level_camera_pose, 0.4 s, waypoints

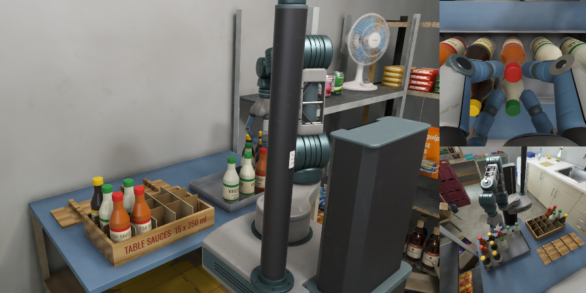R 168 397 1253, 0 100 0, -100 0 9, 40, tips 0 -30 157, 29 0 157, 0 30 157, -29 0 157. Base. Camera 613, 0 32 95, 100 -1 0
R542599563500600500400500509040t500500500i500500500m500500500r500500500 B500500500

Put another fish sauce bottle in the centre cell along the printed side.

R542605563500600500400500510040m500499500
